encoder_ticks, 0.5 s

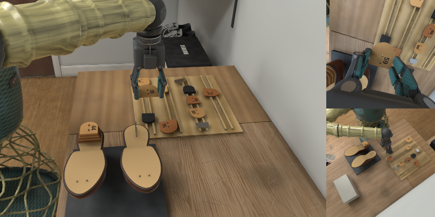R joints 127 38 64 114 -64 -78 -34, 644 -97 160, 0 1 -100, 98 17 0, 58. Torso joints 443. Base. Camera 694 -889 655, -1 82 -58, 100 3 3
3491,2483,2775,3342,1318,1163,1663,58,443,0,0,2048

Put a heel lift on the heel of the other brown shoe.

3531,2607,2749,3377,1304,1106,1587,48,442,0,0,2048
